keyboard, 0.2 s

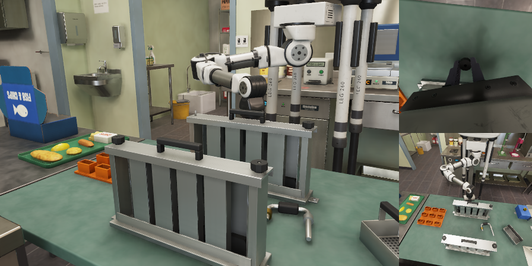R 146 355 950, -3 100 1, 97 3 -25, 24. Base. Camera 387, -1 27 96, 100 3 0

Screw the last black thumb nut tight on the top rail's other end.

> a7 r41 s2 e1 x24
